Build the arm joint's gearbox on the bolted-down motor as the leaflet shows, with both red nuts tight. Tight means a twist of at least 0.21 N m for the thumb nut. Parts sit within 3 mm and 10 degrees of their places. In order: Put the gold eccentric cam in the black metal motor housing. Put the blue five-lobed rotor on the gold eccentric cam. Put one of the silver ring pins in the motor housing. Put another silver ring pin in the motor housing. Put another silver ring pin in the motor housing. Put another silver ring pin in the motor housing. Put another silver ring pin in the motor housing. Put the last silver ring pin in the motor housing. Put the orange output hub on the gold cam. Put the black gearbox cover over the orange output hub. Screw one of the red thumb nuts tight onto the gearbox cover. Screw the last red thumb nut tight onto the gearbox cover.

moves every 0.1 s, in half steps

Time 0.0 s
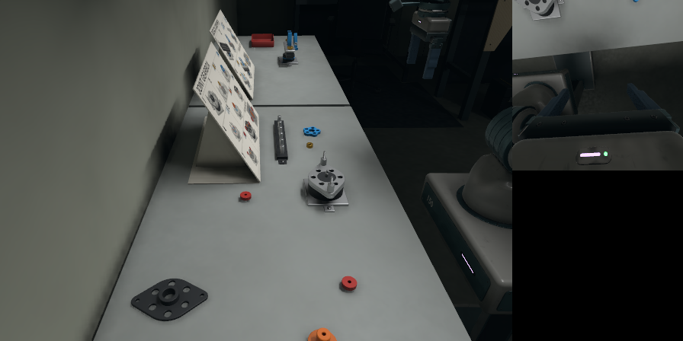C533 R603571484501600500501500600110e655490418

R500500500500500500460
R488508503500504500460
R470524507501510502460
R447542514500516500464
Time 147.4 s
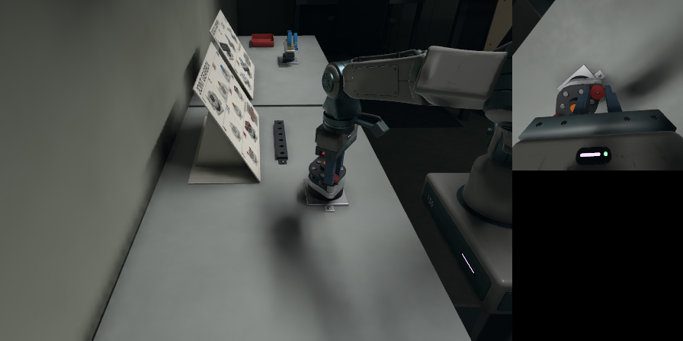C533 R542614426500600500437500422027e579534349

R500504504500530500500
hold
hold
R500500500500500500500
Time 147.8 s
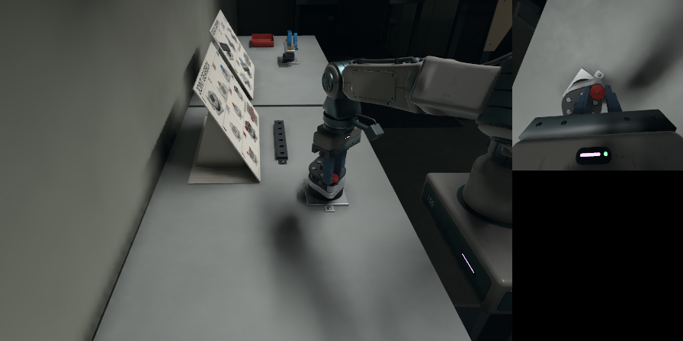C533 R542614426500600500427499432027e578536348

hold
hold
hold
R499502503500454500510
R500504504500408500500
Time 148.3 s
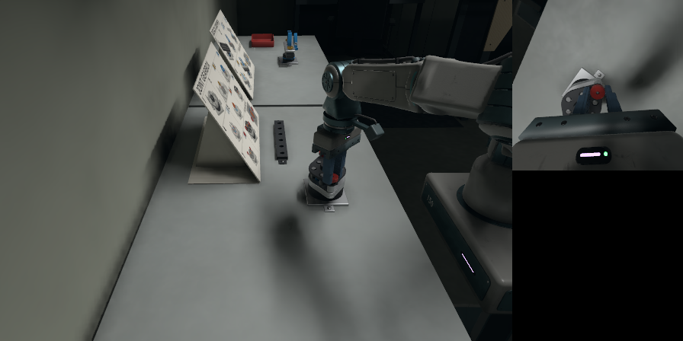C533 R542614426500600500434500425035e579535349

R500504504500384500500e514450529
R501500502500384500500
R499500498500384500500
R500500500500382500500
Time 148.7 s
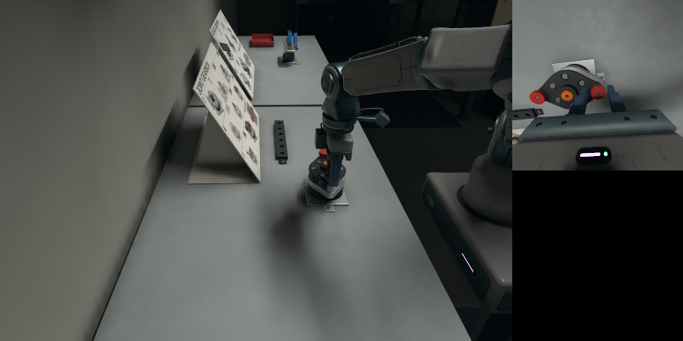C533 R542615427500600500509500400037e582524356

R500500500500382500500
R500498500500384500500e525448544
R500498500500384500500
R500498500500384500500
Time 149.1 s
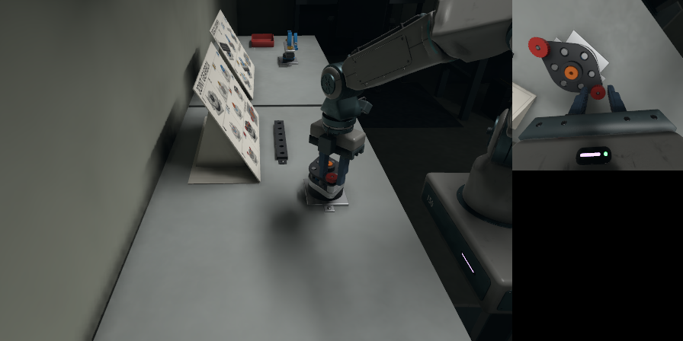C533 R542615427500600500579500438037e587513365

R500498500498384501500e523452555
R500500500498384501500
R500500500501384502500
R500498500501384502500
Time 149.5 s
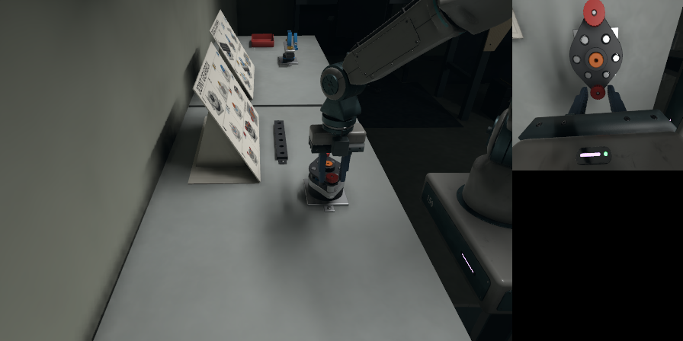C533 R542615427500600500599500515037e592504377

R500498500500384500500
R500500500500384500500e516474552
R499500498500382500500
R500498500500382500500
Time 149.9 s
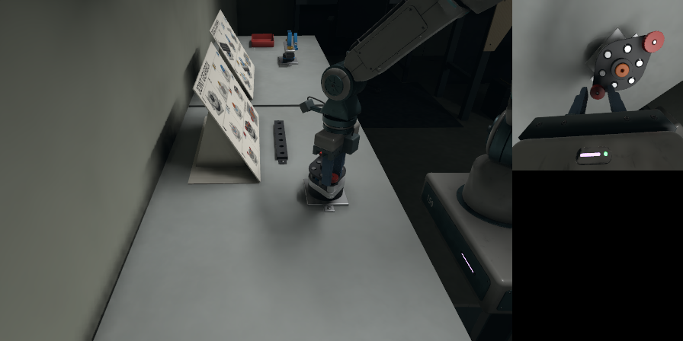C533 R542615427500600500556500583037e595498388

R500498500500384500500
R500500500500384500500e511486539
R501500497500384500500
R500500500500384500500
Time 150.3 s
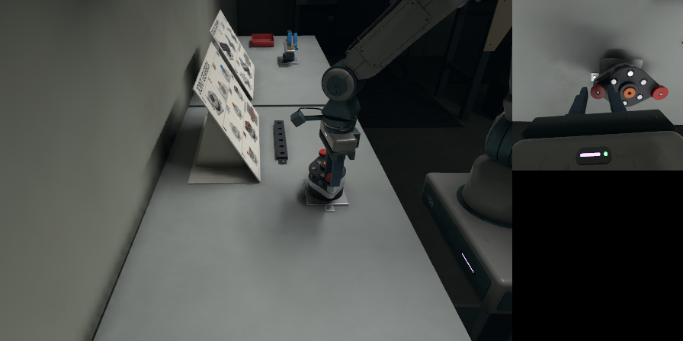C533 R542615426500600500478500598037e597495397

R499498503500384500500
R500500500500384500500e507494525
R499500498499384503500
R500500500501392502500
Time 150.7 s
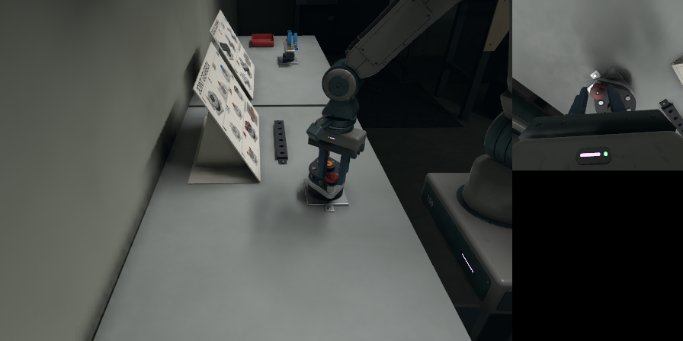C533 R542615426500600500414500551037e599493403

R501498502500428500500
hold
hold
R500500500500500500463
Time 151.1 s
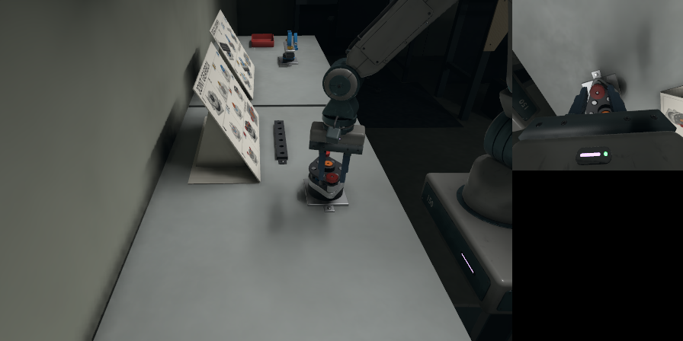C533 R542615427500600500402500521037e599493405

hold
hold
hold
R500500500500508500500
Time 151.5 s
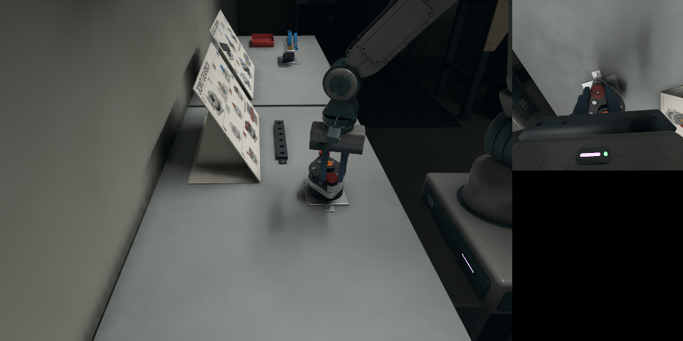C533 R542615427500600500402500521027e599493405

R500500500500546500500
R500502500500590500500e494504477
R500502500500614500500
R500502500500618500500
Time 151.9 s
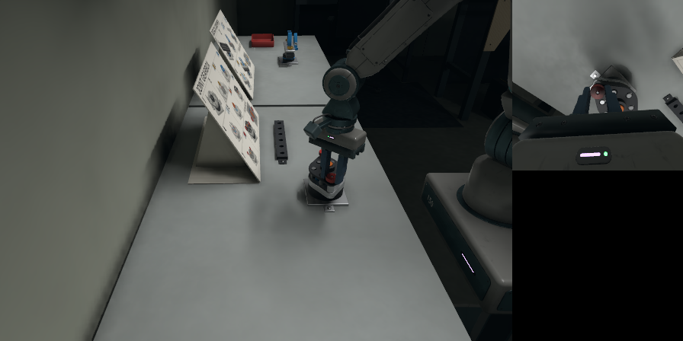C533 R542615427500600500432500574027e599494402

R500502500500618500500
R500502500500618500500e489510463
R500502500499618498500
R500502500499618498500
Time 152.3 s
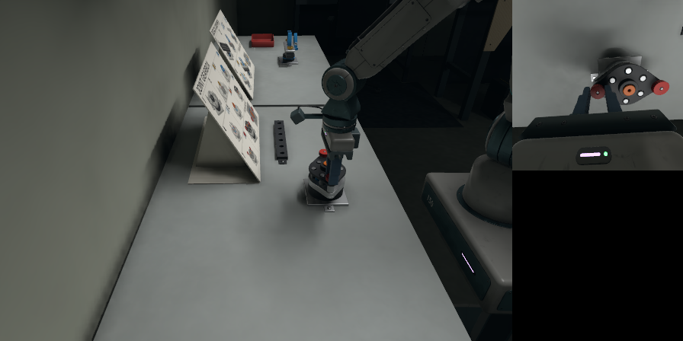C533 R542615427500600500508500600027e597495395

R500502500499618498500e486516456
R500502500500618500500
R500502500500618500500e484522446
R500502500500618500500
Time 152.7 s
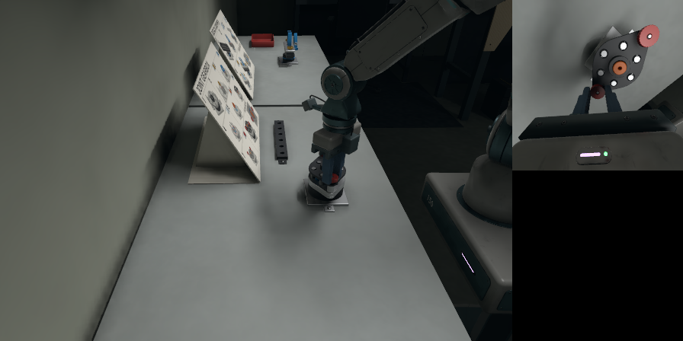C533 R542615427500600500579500562027e595499386

R500504500500618500500
R500504500500618500500e477538436
R500504500500616500500
R500504500499616498500
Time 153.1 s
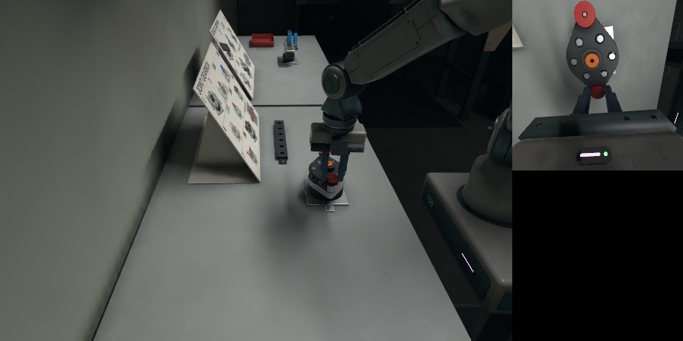C533 R542615427500600500599500485027e591505374

R500504500499618498500e471552438
R500504500499618498500
R500504500502618499500
R498504501501618497500
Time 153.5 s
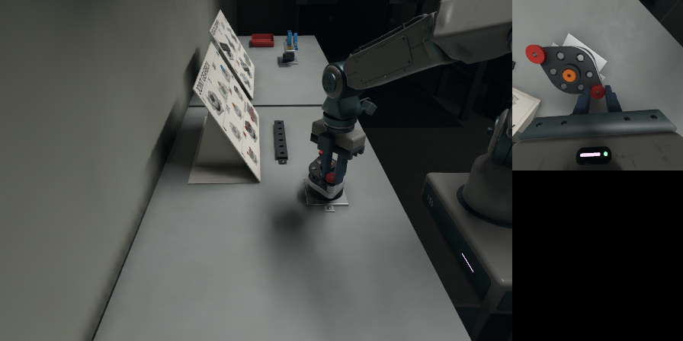C533 R542615427500600500556500417027e586515363

R499504503501618497500e470562450
R499504503500618500500
R499504503500618500500
R499506503502618499500e474564463
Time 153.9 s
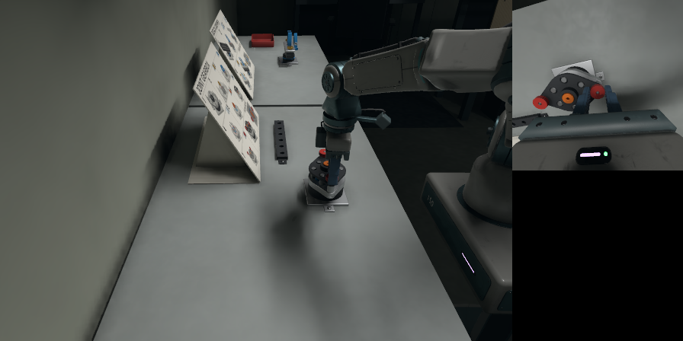C533 R542615426500600499477499403027e582526354

R499506503502618499500
R499506503502610499500
R500506504502572499500
R500506504502530499500
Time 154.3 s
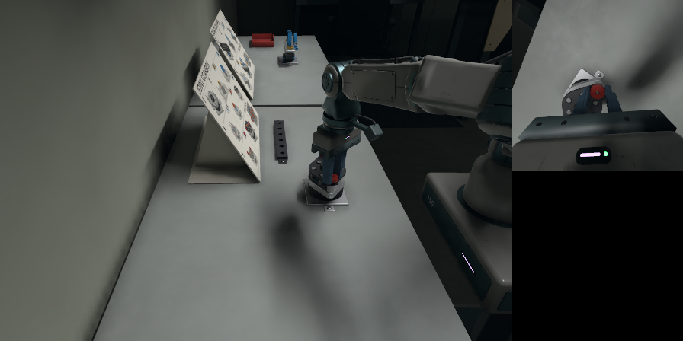C533 R542615426500600500425499434027e578536349

hold
hold
R498500501500500500500
hold
hold
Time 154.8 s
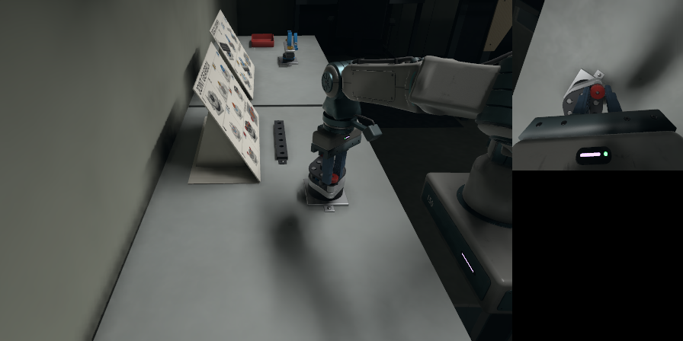C533 R542615426500600500424499435027e578536349

hold
R500500500500500500500
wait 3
R500500500500490500510
R499502503500452500500
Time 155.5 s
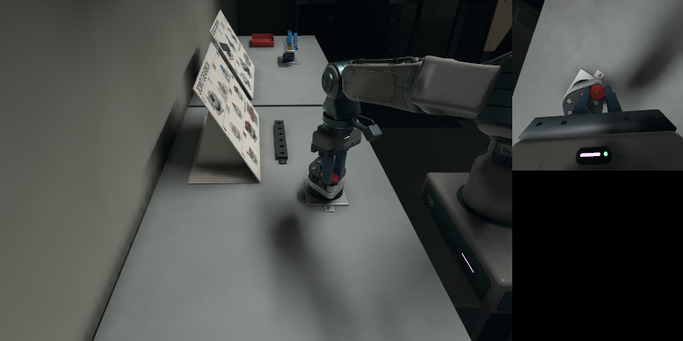C533 R542615426500600500425499434032e578536349

R499504503500410500500
R499504503500388500500e516452526
R500502500500382500500
R500500500500382500500
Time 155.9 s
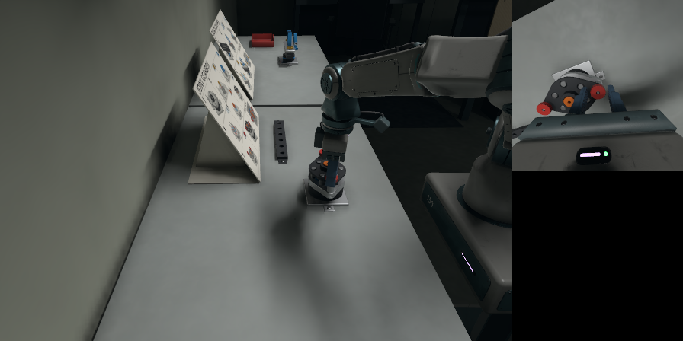C533 R542615426500600500485500401037e581527354

R501498502501382502500
R501498502501382502500e525446539
R502498499500382500500
R499500498500382500500
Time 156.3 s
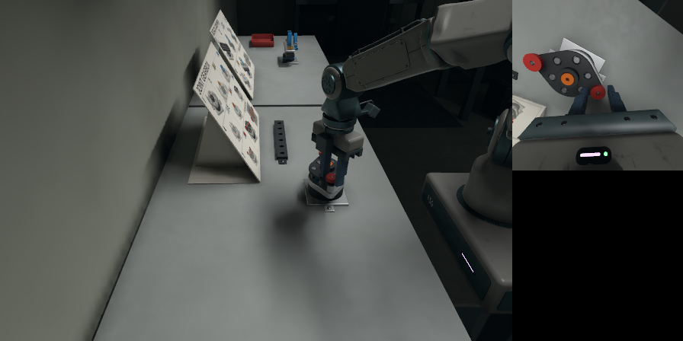C533 R542615427500600500563500422037e586516362

R500500500500382500500
R500498500500382500500
R500498500500384500500e522458556
R500498500500384500500
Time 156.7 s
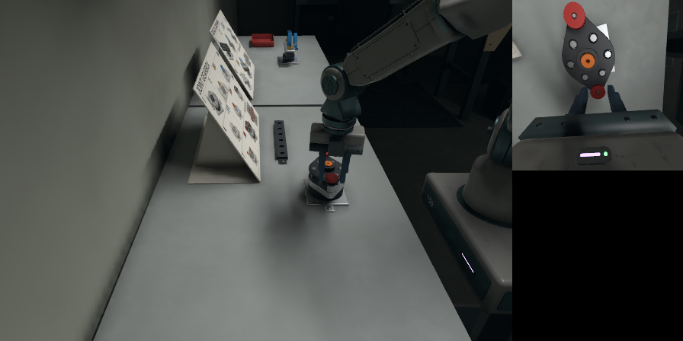C533 R542615427500600500600500493037e591505374

R500500500500382500500
R499500498498382501500
R500500500498382501500e516474554
R500498500500384500500
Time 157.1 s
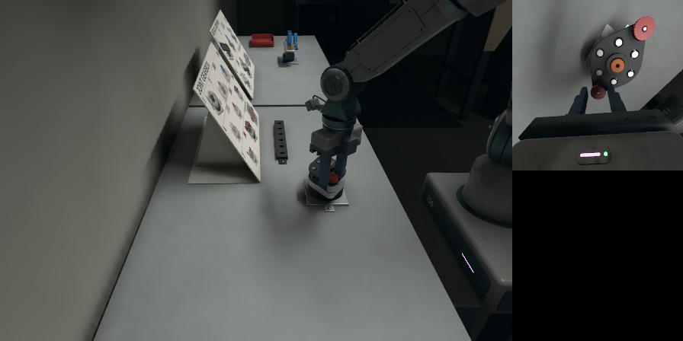C533 R542615427500600499573500569037e594499387

R500498500501384502500
R500498500500382500500
R500500500500382500500
R499500498500382500500e508490532
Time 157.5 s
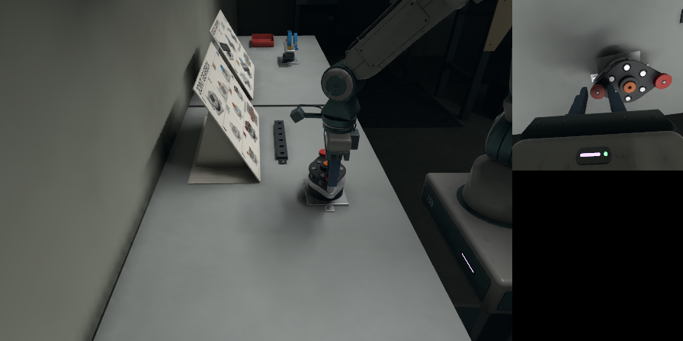C533 R542615427500600500499500600037e597495396

R500500500501384502500
R502500499501384502500
R500500500500382500500
R500498500500382500500
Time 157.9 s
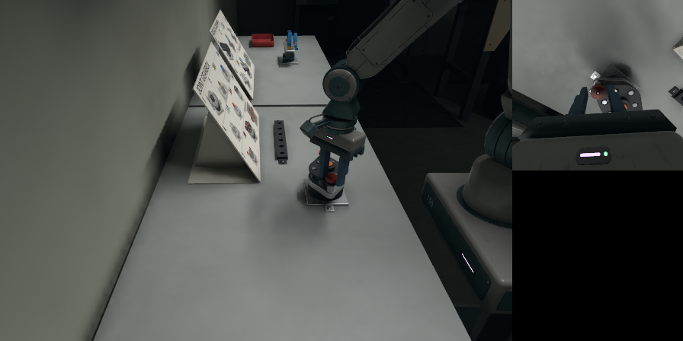C533 R542615427500600500426500567037e598494402

R500500500500390500500
R500500500500428500500
R500500500
R500500500500496500500
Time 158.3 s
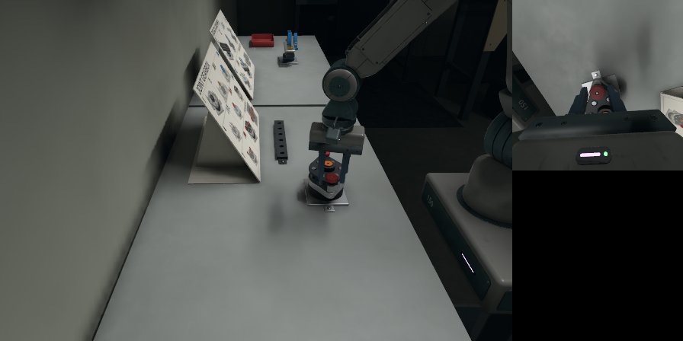C533 R542615427501600500402501521037e599493406

R500500500500500500463
hold
R500500500
hold
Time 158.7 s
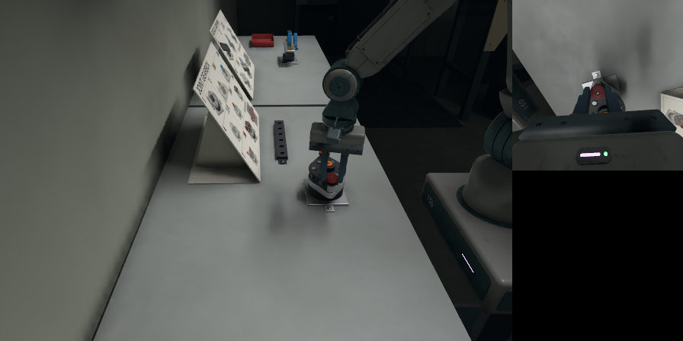C533 R542615427501600500402501521026e599493406

R498500501501508502500
R498500501501546502500e497502484
R498500501500590500500
R500500500500614500500
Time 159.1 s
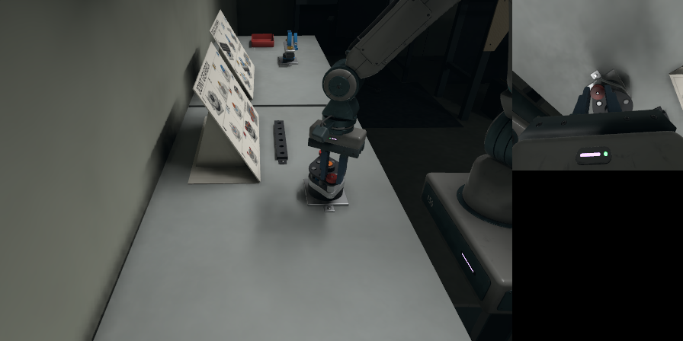C533 R542615427500600500418500558026e598493403

R500500500500618500500
R500500500500618500500e492508468
R500500500500618500500
R500500500499618498500
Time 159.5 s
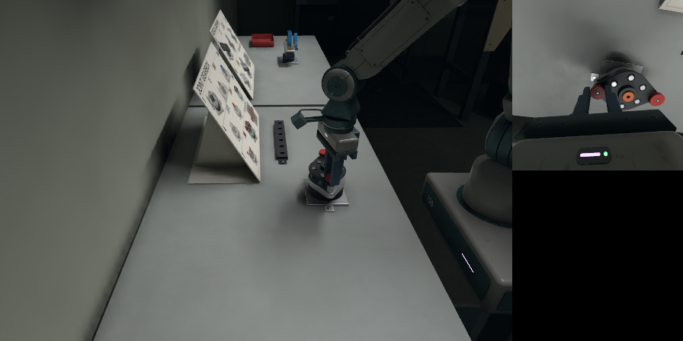C533 R542615427500600500487500599026e597495397

R502500499499618498500e489512461
R502502499500616500500
R502502499500616500500
R502502499500618500500e484522448
